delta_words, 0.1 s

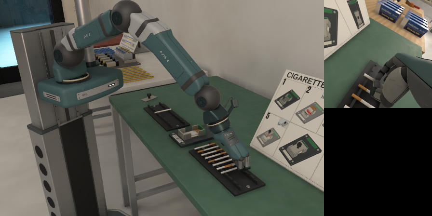R 204 544 819, 15 93 34, 40 25 -88, 0, tips 18 37 106, 19 53 108, 6 44 69. Base. Camera 590, -2 38 92, 100 6 0

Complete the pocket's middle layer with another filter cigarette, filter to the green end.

R left 5 up 7 away 11 tipnear 1 ccw 6 tipleft 3t501502499i500498499m500500500
